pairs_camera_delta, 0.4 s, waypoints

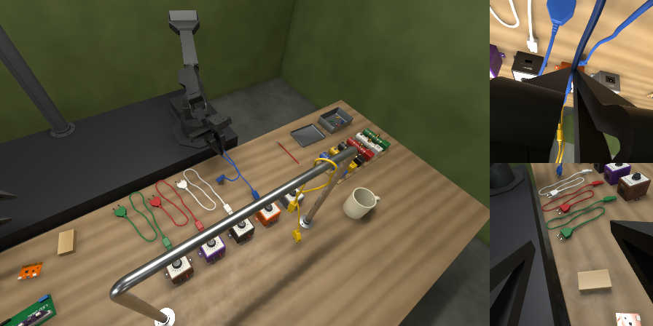R -571 111 577, 81 4 59, 41 69 -60, 66. L -83 -36 834, 34 85 40, 78 -49 38, 4. Camera 782, 8 -61 -79

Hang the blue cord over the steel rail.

R: position x=+0 y=+0 z=+0 | L: position x=+31 y=-55 z=-129 rotation rx=-12.1 ry=+13.4 rz=-4.1 grip=-4
